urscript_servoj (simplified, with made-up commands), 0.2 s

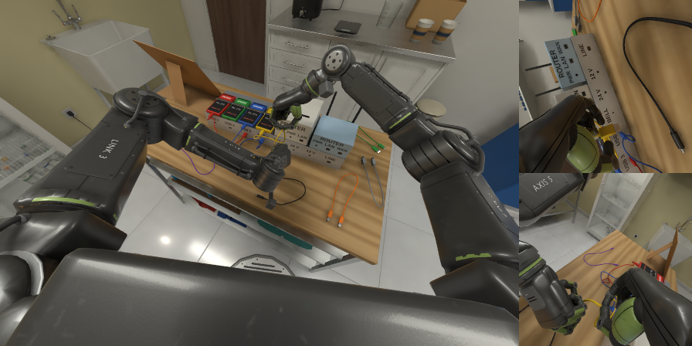R joints 75 20 -64 70 99 -78 -33, 525 -12 210, -18 4 -98, 15 99 1, 0, tips 18 39 108, 19 51 109, 7 45 63, -10 43 55, -22 42 51. L joints 85 14 -116 111 17 -80 33, 491 21 108, 67 50 -54, -47 86 21, 16, tips 17 -25 106, 17 -69 108, 6 -44 74, -10 -40 66, -22 -39 59. Torso joints 467. Base. Head 7 57. Camera 95 8 603, 54 7 -84, 12 -99 0
right: servoj([1.3137, 0.3503, -1.1221, 1.2216, 1.7278, -1.3657, -0.5742])
right: rq_move(255)
right: set_thumb([0.018, 0.039, 0.108])
right: set_index([0.019, 0.051, 0.109])
right: set_middle([0.007, 0.045, 0.063])
right: set_ring([-0.010, 0.043, 0.055])
right: set_little([-0.022, 0.042, 0.051])
left: servoj([1.4817, 0.2515, -2.0246, 1.9451, 0.2959, -1.3970, 0.5687])
left: rq_move(212)
left: set_thumb([0.017, -0.025, 0.106])
left: set_index([0.017, -0.069, 0.108])
left: set_middle([0.006, -0.044, 0.074])
left: set_ring([-0.010, -0.040, 0.066])
left: set_little([-0.022, -0.039, 0.059])
set_torso([0.467])
set_base([0.000, 0.000, 0.0000])
set_head([0.1217, 0.9914])

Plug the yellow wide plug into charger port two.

right: rq_move(254)
right: set_thumb([0.019, 0.050, 0.101])
right: set_index([0.022, 0.040, 0.101])
right: set_ring([-0.010, 0.043, 0.056])
right: set_little([-0.021, 0.042, 0.051])
left: rq_move(231)
left: set_thumb([0.017, -0.030, 0.106])
left: set_index([0.017, -0.064, 0.108])
left: set_little([-0.021, -0.039, 0.059])
set_base([0.000, 0.000, 0.0004])
